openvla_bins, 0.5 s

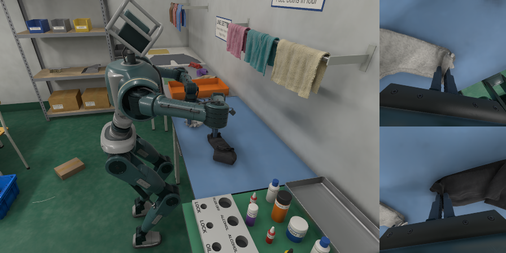R 133 41 1174, -2 84 54, 30 52 -80, 6. L 3 -27 1296, -2 87 50, -54 41 -73, 8. Base. Camera 1472, 0 -86 -52

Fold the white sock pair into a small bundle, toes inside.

135 110 97 148 130 138 16 135 102 127 110 115 134 16 128 128 128
